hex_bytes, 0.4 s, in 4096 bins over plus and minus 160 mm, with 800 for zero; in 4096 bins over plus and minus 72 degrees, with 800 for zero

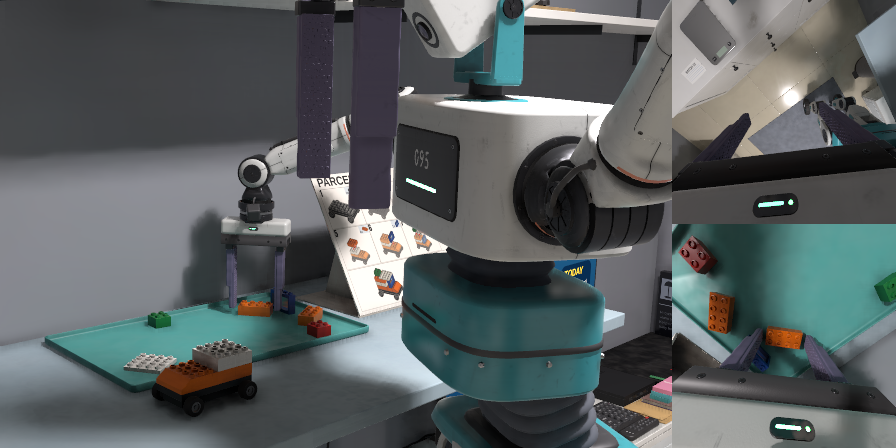R -147 479 1711, 0 100 0, -99 0 12, 78. L 4 79 606, 0 100 0, -27 0 96, 128. Base. Camera 507, 0 18 98, 100 -2 0

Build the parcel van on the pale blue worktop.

7FF7FC821800800800B32800800800800800800000800800800
